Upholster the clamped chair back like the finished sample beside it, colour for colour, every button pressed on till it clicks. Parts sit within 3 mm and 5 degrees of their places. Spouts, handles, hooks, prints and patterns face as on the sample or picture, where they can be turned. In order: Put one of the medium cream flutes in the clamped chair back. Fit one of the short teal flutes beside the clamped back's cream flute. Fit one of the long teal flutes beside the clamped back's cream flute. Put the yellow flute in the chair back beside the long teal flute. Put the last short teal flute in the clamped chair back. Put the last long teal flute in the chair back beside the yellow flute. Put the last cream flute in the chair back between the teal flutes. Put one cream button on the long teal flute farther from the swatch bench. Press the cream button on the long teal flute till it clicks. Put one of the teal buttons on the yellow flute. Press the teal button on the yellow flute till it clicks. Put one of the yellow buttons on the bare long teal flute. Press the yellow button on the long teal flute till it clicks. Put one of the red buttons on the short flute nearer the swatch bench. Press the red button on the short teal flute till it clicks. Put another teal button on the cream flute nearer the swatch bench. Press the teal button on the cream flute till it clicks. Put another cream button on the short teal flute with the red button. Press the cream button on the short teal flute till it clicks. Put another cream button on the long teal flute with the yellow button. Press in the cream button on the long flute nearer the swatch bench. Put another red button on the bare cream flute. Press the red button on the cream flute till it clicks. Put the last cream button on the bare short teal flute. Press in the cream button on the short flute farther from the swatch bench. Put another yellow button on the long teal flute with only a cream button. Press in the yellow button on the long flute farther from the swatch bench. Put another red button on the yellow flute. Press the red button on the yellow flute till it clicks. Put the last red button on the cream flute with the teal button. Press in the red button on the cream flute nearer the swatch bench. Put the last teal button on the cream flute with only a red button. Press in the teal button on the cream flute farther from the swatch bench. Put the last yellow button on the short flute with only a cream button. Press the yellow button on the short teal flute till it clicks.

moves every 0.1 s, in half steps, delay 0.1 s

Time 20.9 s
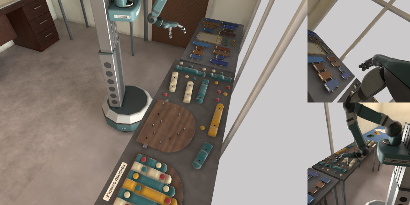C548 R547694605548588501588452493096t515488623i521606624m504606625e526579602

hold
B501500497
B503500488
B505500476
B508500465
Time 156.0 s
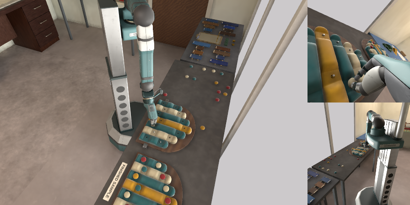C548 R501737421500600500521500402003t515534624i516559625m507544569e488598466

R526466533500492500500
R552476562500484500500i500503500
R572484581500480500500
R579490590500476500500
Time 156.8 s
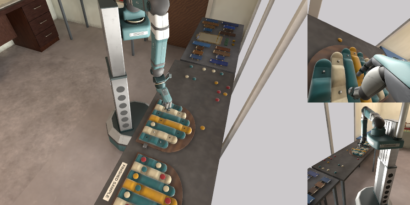C548 R523729448500600500545500411023t515521625i515573625m507544574e506588475

R580498599500470500500
R578498600502468499500
R578500603502468499500
R576502604502468499500
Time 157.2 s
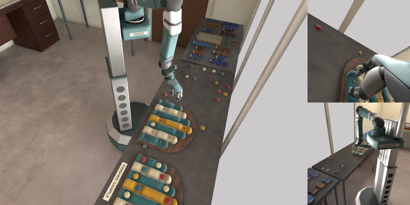C548 R540728469500600500564500423023t515521625i515573625m507544574e521588485

R575502607502466499500
R573502608500466500500
R569504608500466500500
R567506609502466499500
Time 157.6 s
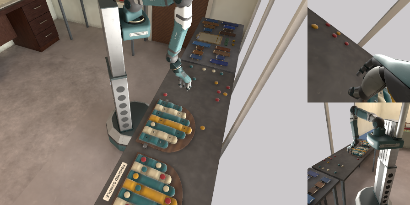C548 R555728491500600500581500442023t515521625i515573625m507544574e536588500

R566506612502466499500
R565506613502466499500
R563506614502466499500
R561510610502468499500
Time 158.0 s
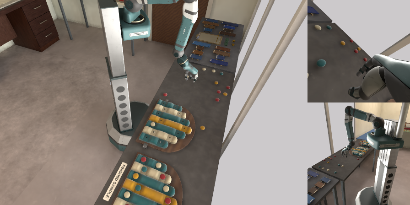C548 R569730514500600500593500464023t515521625i515573625m507544574e546589519

R552528595502474499500
R541544576502480499500
R524544546502488499500
R509536520
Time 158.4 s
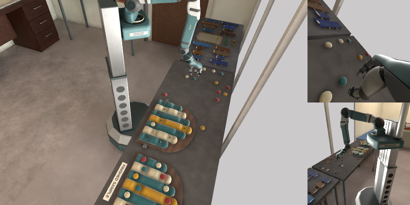C548 R580735534500600500599500484023t515521625i515573625m507544574e552595534

R501520506
hold
hold
R500500500
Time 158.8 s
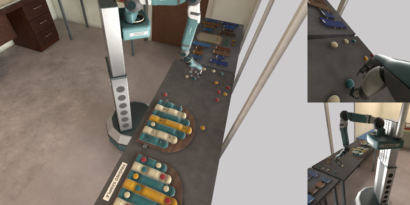C548 R581740536500600500599500485023t515521625i515573625m507544574e553600536

R500504500
R500518500500498500500
R501532502t500507500i500495500
R501532502
R500522500500500500500t500507500i500495500
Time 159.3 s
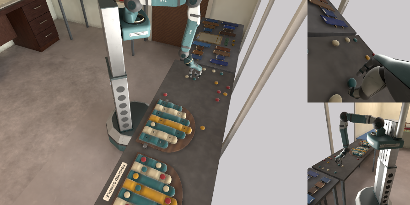C548 R581744537500600500599500486021t515522625i515572625m507544574e554603536

R500510500t500506500i500495500
R499504498t500505500i500495500
Rt500501499i500498499
R500506500t500503499i500497499m500500499
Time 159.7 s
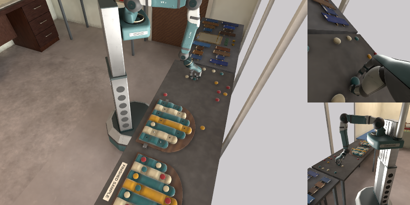C548 R581747537500600500599500486013t515528625i515567626m507544574e554606537

Ri500498499m500500498
Rt500505499i500497500m500500497
R499502498
R499492498
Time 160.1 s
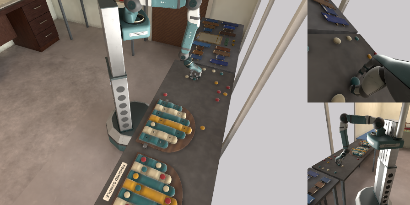C548 R581747537500600500599500486013t515527625i515567625m507544572e554606537

R499476498
R499448498
R494430490500502500500
R476436454500512500500
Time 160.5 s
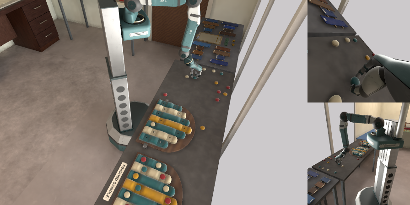C548 R581741536500600500599500486012t515528624i515567626m507544571e553600536

R458452415500524500500
R448470394500530500500
R442484383500534500500
R439494381500536500500
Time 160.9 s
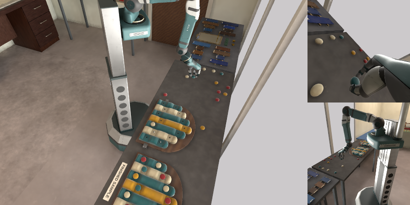C548 R573730521500600500596500471012t515528624i515567626m507544571e548589525

R438494379498536501500
R435496378498536501500
R431498380498536501500
R428498382498536501500
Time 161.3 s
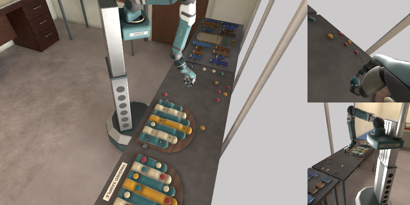C548 R560729496500600500585500447012t515528624i515567626m507544571e539588505

R426500383498536501500
R424502384500536500500
R423504385500534500500
R421504386498532501500i501496499
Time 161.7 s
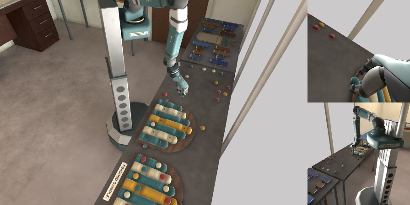C548 R545728472500600501567500426012t515528624i515567626m507544571e525588489

R418506388498532501500
R417506391498530501500
R418508393500530500500
R421512398500526500500
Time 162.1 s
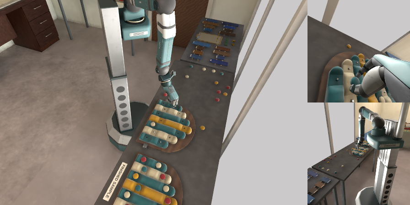C548 R529730449500600500548500412012t515528624i516567626m507544571e509589477

R429516409498522501500
R451524438498514501500
R473526469498508501500
R487518489
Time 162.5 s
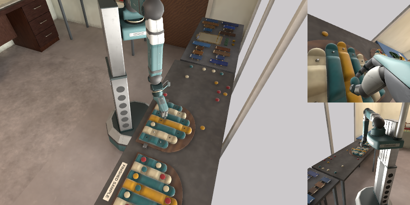C548 R515733431500600500533500406012t515528624i516567626m507544571e497594470

R495506496
R497500499500500500500
hold
R500500500
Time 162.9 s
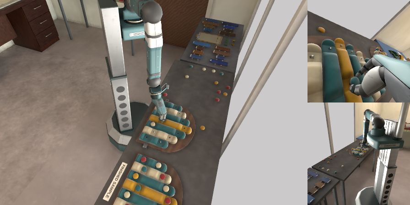C548 R513736429500600500532500405012t515528624i516567626m507544571e496596469

R503508501
R503514501t500503500
R501516502t500501500i500499500
R500514500t500499500i500501500
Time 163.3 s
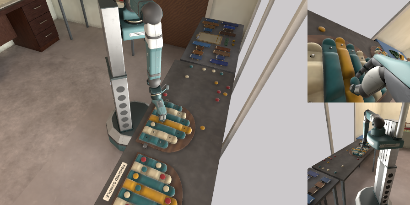C548 R514737429500600500532500405012t515528625i516567626m507544571e496597469

R500508500t500497500i500504500
R500500500t500500499i500501500
R500492500t500499500i500502500
R500486500t500506500i499495500m500500504
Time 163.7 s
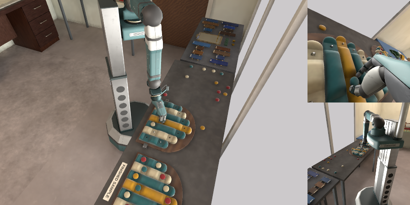C548 R514739429500600500532500405015t515526625i516569626m507544571e497599468

R500486500t500505500i499494500
R500492500t500505500i500494500
Rt500505500i501493500
Rt500502499i500496499m500500499
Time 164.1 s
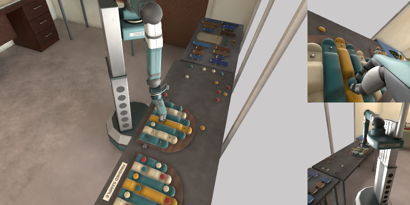C548 R514736429500600500532500405008t515531624i515564626m507544574e496597469

Rt500502500i500497500m499500500
Rt500502499i500497499m500500499
Rt500499500i500501500m499500500
R500506500t500503499i500496499m500500499
R498514501t500498500i500501500m500500501
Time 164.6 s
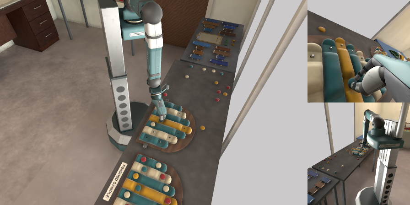C548 R514736429500600500532500405001t515535624i516558625m506544574e496597469

R498524501t500502499i500497499m500500499
R499530503t501506499i501494498m500500497
R499528503t501506499i501495499
Rm500500497
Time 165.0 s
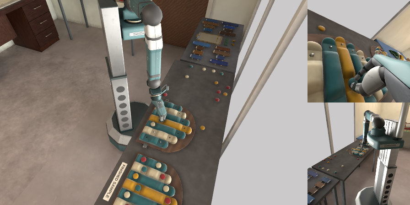C548 R514738429501600499532499405003t515533624i516558625m506544573e496599468

Rt500507499i501494499m500500497
Rt500508498i501493498m500500497
R499526505
R499512505t500504499i500498499m500499500
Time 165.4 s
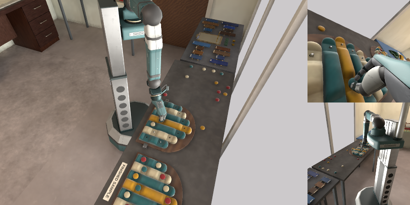C548 R514738429501600499532499405003t515533624i516557625m506544569e496599468

R500494504t500494500i500508500m500500502
R499476503t500487501i499514500m500501504
R506464506500498500500t500487501i499515501
R535466528500490500500i499509500m500500502
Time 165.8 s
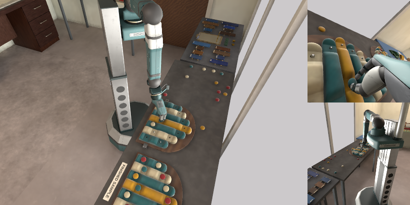C548 R514736429500600500532500405010t515529624i516564625m506544571e496596469

R569476553500480500500i500503500m500500502
R590486568500474500500
R599492577500472500500m500499501
R601494580500470500500m500499501
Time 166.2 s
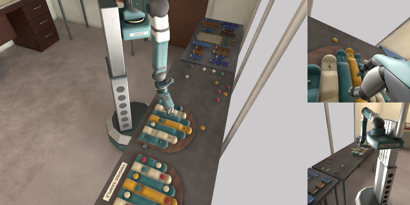C548 R526730439500600500544500410023t515521624i515573625m506544573e505590474

R601494580502470499500
R602494582502472499500
R603496584502470499500
R600496586500470500500
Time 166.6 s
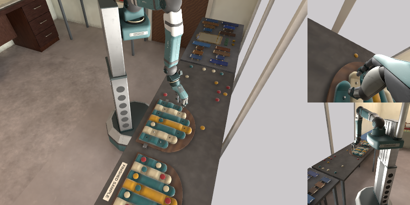C548 R547729456500600500562500422023t515521624i515573625m506543574e520589484

R598498587500470500500
R599498588502472499500
R598500591502472499500
R596500590499472498500
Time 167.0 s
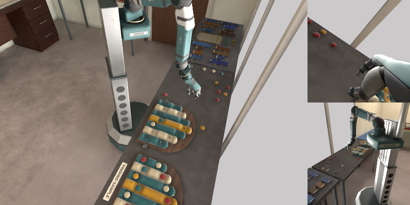C548 R568728474499600500578501438023t515521624i515573625m506543574e533588497

R594502591500472500500
R594502591502474499500
R593504594502474499500
R591506595500476500500
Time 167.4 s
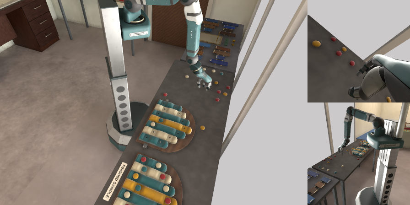C548 R589729492500600500589500455023t515521624i515573625m506543574e543590511

R590506593500476500500
R589506592501478497500
R588510590501478497500
R579526582500482500500
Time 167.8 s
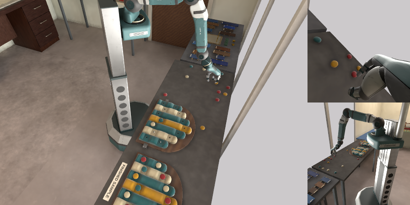C548 R608730512500600500596500472023t515521624i515573625m506543574e550595525

R563542565500486500500
R536546539
R512538514501498497500
R500522504
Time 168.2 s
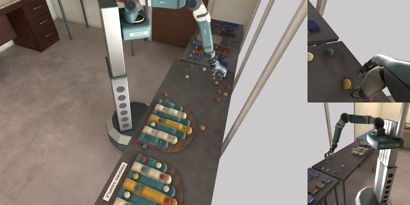C548 R622738525499600500598501483023t515521624i515573625m506543574e553606533

hold
R500502500500500500500
R500500500
hold
